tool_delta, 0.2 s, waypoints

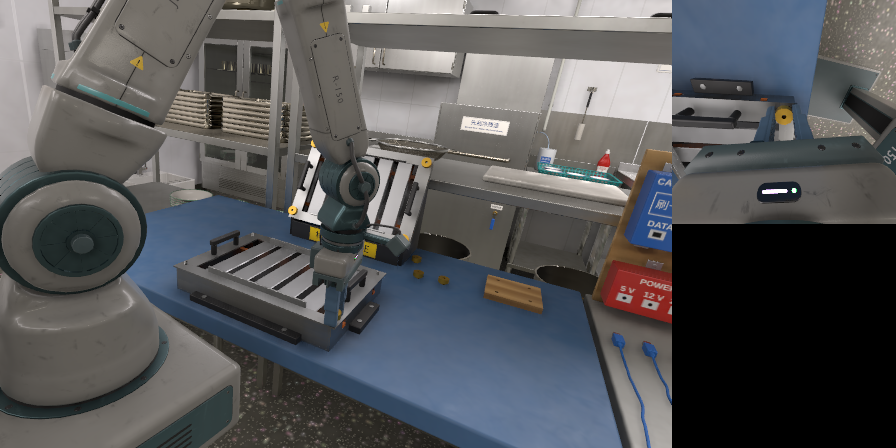R 33 338 538, 1 100 1, -32 1 -95, 23. Base. Camera 1221, 3 32 95, 99 -11 0

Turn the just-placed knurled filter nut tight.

R497500501500500552477 B500500500
